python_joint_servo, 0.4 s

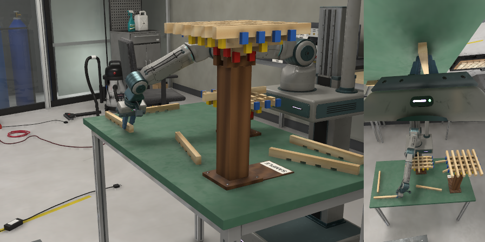R joints 6 79 -6 37 -27 61 -86, 768 -210 801, 2 -49 -87, 100 3 1, 18. Torso joints 530. Base. Camera 1369 1476 1293, -44 -86 -26, -89 45 -1
arm.servo_j([0.109, 1.378, -0.106, 0.653, -0.465, 1.069, -1.502])
arm.gripper.move(0.018)
torso.move(0.530)
base.move(0.000, 0.000, 0.000)

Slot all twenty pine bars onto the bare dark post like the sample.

arm.servo_j([0.097, 1.291, -0.111, 0.696, -0.450, 1.141, -1.473])
arm.gripper.move(0.000)
